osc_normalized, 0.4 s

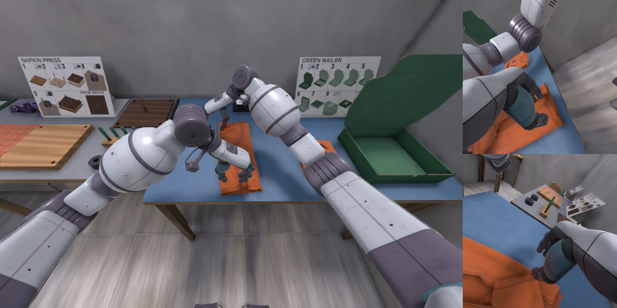R 793 76 871, -1 7 -100, -2 100 7, 41, tips 22 28 153, 30 89 154, 6 88 155. L 509 -6 878, -1 6 -100, -11 99 6, 40, tips 21 -28 153, 30 -89 154, 6 -88 154. Base. Head 0 50. Camera 224 0 1351, 64 0 -77, 0 -100 0

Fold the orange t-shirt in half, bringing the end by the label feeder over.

[0.053, -0.194, 0.063, -0.042, -0.001, -0.205, 0.37, 0.001, -0.018, 0.000, 0.000, -0.001, 0.000, 0.000, 0.000, 0.000, 0.200, 0.212, 0.099, -0.041, -0.013, 0.206, 0.39, -0.004, 0.017, 0.000, 0.000, 0.008, 0.004, 0.000, 0.007, 0.000, 0.000, 0.000, 0.000, 0.000, 0.000]
